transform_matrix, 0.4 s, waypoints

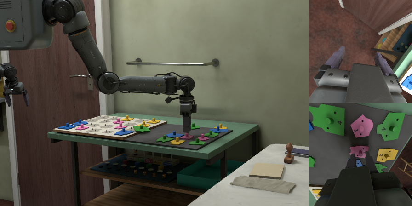R 337 -652 53, 0 0 -100, -99 -14 0, 30. L 437 330 130, 42 9 -91, 20 -98 0, 94. Base. Camera -1615 -1204 503, 93 34 -16, 34 -94 -3
right matrix: 0.136 -0.991 0.000 0.337 -0.991 -0.136 0.003 -0.652 -0.003 0.000 -1.000 0.053; gripper: 0.030
left matrix: 0.886 0.205 0.416 0.437 0.186 -0.979 0.086 0.330 0.425 0.001 -0.905 0.130; gripper: 0.094
base: 0.000 0.000 0.000

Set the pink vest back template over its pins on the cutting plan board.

right matrix: 0.138 -0.990 -0.001 0.338 -0.990 -0.138 0.002 -0.651 -0.002 0.000 -1.000 0.031; gripper: 0.000
